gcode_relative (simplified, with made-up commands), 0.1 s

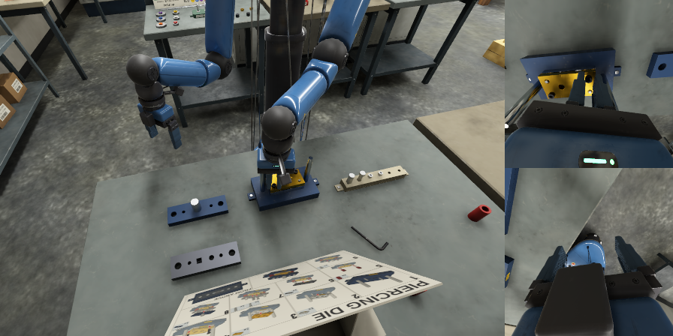R 428 -416 117, 6 -4 -100, -50 -87 0, 94. L 577 -71 75, 1 0 -100, -1 -100 0, 18. Base. Camera 989 -113 645, -64 -3 -77, -2 100 -3

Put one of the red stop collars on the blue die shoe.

T2 G91 G1 X0.1 Y-0.1 Z6.3
